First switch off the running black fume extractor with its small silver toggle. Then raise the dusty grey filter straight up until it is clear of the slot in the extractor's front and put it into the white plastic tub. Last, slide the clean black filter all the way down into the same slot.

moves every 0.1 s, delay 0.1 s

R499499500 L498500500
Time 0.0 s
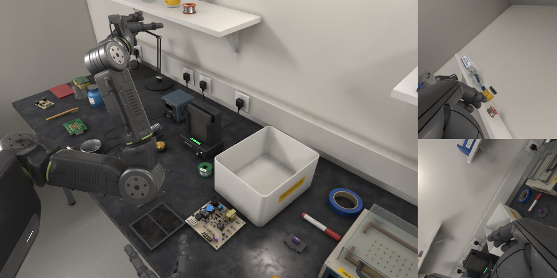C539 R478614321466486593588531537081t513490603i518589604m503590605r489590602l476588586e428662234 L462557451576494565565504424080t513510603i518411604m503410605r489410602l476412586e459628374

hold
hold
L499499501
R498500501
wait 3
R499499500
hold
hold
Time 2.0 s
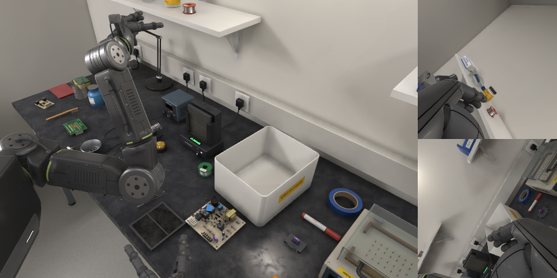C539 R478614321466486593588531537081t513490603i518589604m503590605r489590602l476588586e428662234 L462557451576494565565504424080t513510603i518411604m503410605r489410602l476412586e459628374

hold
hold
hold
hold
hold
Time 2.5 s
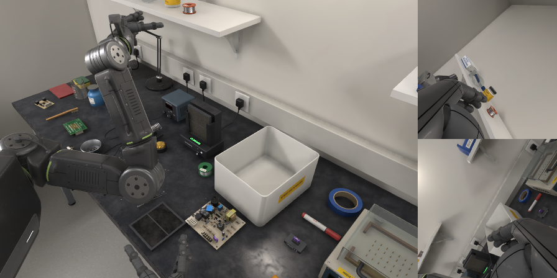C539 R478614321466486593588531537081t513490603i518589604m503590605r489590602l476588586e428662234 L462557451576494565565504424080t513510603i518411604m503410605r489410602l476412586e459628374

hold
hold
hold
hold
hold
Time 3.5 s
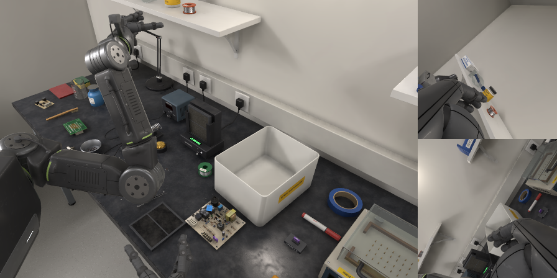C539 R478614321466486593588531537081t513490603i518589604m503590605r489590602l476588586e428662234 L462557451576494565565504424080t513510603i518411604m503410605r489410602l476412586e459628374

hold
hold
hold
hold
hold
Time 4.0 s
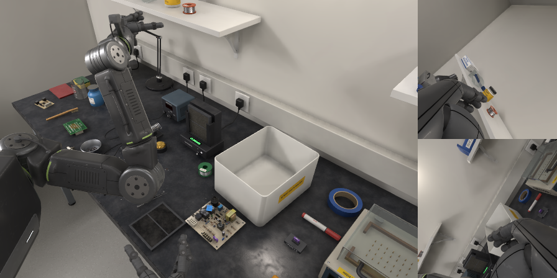C539 R478614321466486593588531537081t513490603i518589604m503590605r489590602l476588586e428662234 L462557451576494565565504424080t513510603i518411604m503410605r489410602l476412586e459628374

hold
hold
hold
hold
hold
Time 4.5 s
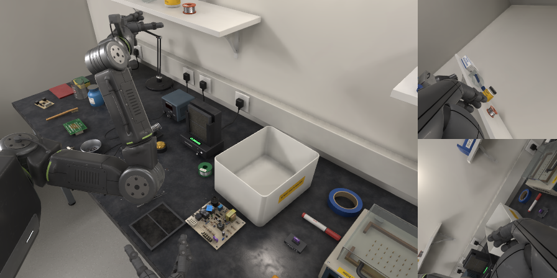C539 R478614321466486593588531537081t513490603i518589604m503590605r489590602l476588586e428662234 L462557451576494565565504424080t513510603i518411604m503410605r489410602l476412586e459628374

hold
hold
hold
hold
hold
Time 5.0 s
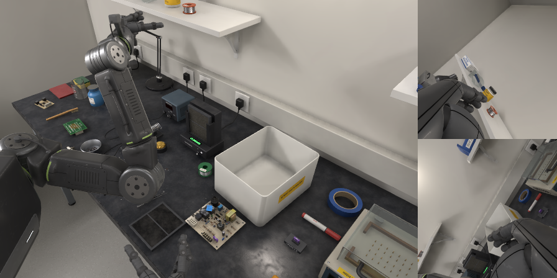C539 R478614321466486593588531537081t513490603i518589604m503590605r489590602l476588586e428662234 L462557451576494565565504424080t513510603i518411604m503410605r489410602l476412586e459628374

hold
hold
hold
hold
hold
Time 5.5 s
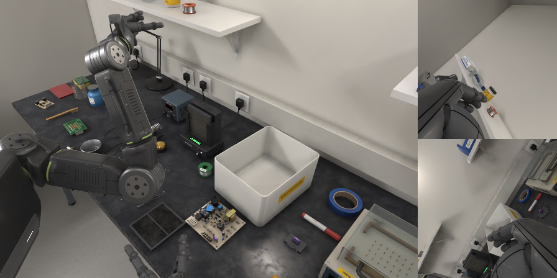C539 R478614321466486593588531537081t513490603i518589604m503590605r489590602l476588586e428662234 L462557451576494565565504424080t513510603i518411604m503410605r489410602l476412586e459628374

hold
hold
hold
hold
hold
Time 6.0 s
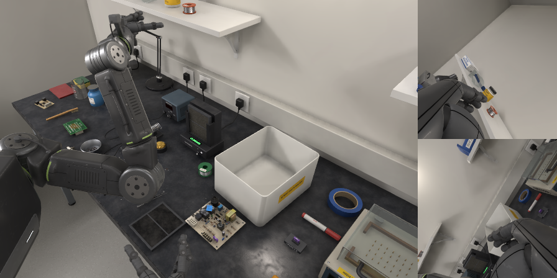C539 R478614321466486593588531537081t513490603i518589604m503590605r489590602l476588586e428662234 L462557451576494565565504424080t513510603i518411604m503410605r489410602l476412586e459628374

hold
hold
hold
hold
hold
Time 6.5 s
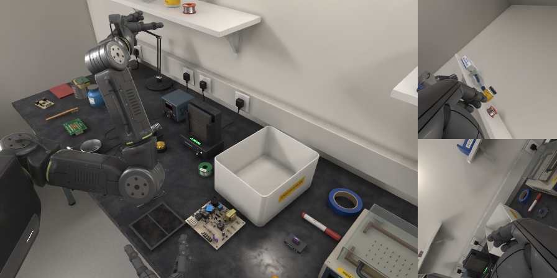C539 R478614321466486593588531537081t513490603i518589604m503590605r489590602l476588586e428662234 L462557451576494565565504424080t513510603i518411604m503410605r489410602l476412586e459628374

hold
hold
hold
hold
hold
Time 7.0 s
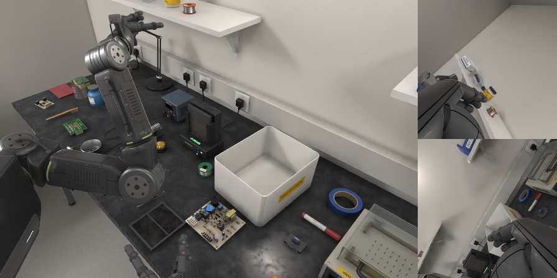C539 R478614321466486593588531537081t513490603i518589604m503590605r489590602l476588586e428662234 L462557451576494565565504424080t513510603i518411604m503410605r489410602l476412586e459628374

hold
hold
hold
hold
hold
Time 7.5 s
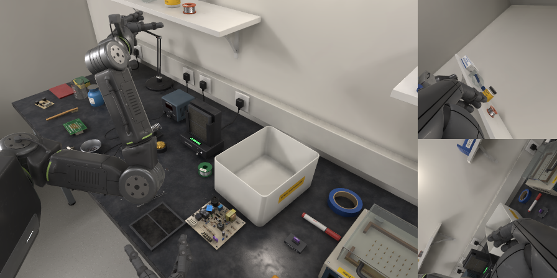C539 R478614321466486593588531537081t513490603i518589604m503590605r489590602l476588586e428662234 L462557451576494565565504424080t513510603i518411604m503410605r489410602l476412586e459628374

hold
hold
hold
hold
hold
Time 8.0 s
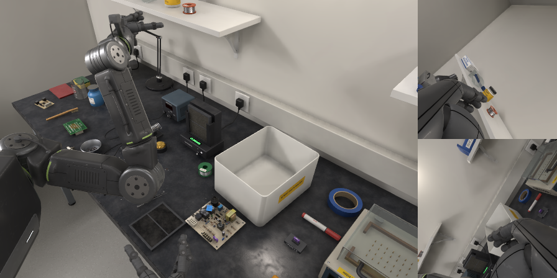C539 R478614321466486593588531537081t513490603i518589604m503590605r489590602l476588586e428662234 L462557451576494565565504424080t513510603i518411604m503410605r489410602l476412586e459628374

hold
hold
hold
hold
hold
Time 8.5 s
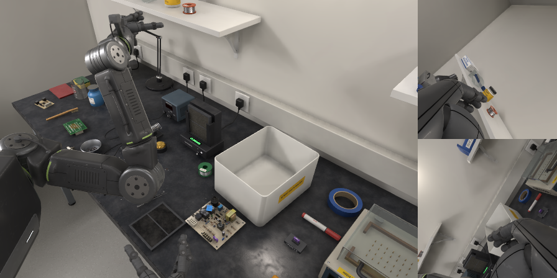C539 R478614321466486593588531537081t513490603i518589604m503590605r489590602l476588586e428662234 L462557451576494565565504424080t513510603i518411604m503410605r489410602l476412586e459628374

hold
hold
hold
hold
hold
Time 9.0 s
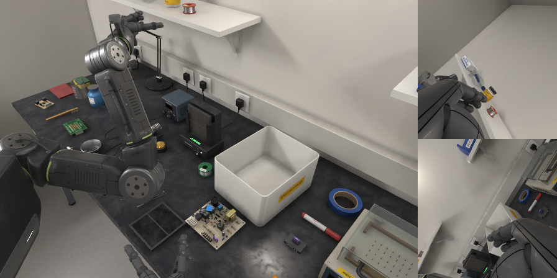C539 R478614321466486593588531537081t513490603i518589604m503590605r489590602l476588586e428662234 L462557451576494565565504424080t513510603i518411604m503410605r489410602l476412586e459628374

hold
hold
hold
hold
hold
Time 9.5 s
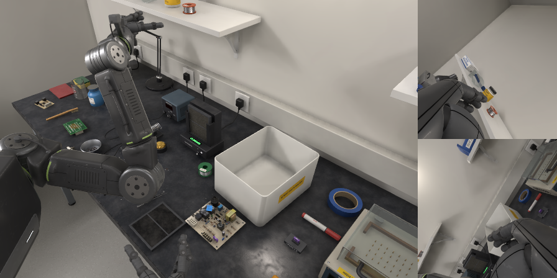C539 R478614321466486593588531537081t513490603i518589604m503590605r489590602l476588586e428662234 L462557451576494565565504424080t513510603i518411604m503410605r489410602l476412586e459628374

hold
hold
hold
hold
hold
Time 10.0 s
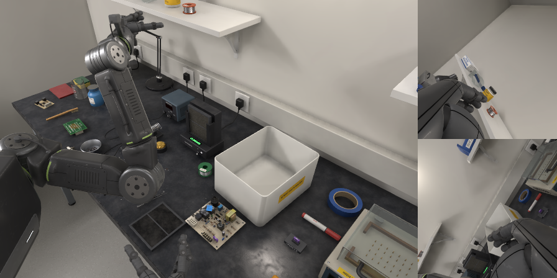C539 R478614321466486593588531537081t513490603i518589604m503590605r489590602l476588586e428662234 L462557451576494565565504424080t513510603i518411604m503410605r489410602l476412586e459628374

hold
hold
hold
hold
hold
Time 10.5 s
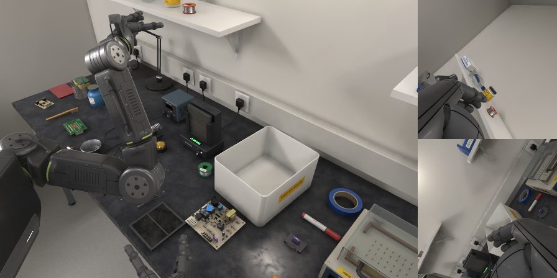C539 R478614321466486593588531537081t513490603i518589604m503590605r489590602l476588586e428662234 L462557451576494565565504424080t513510603i518411604m503410605r489410602l476412586e459628374

hold
hold
hold
hold
hold
